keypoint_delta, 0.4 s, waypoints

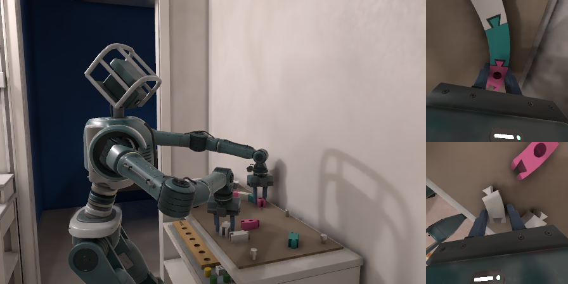R 45 480 1158, 6 97 22, 97 0 -25, 44. L 216 483 1485, 0 100 0, 97 0 25, 32. Base. Camera 512, 0 14 99, 100 0 0

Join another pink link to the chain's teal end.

R500501500520499494478499505 L500501500512500503489500497 B500500500
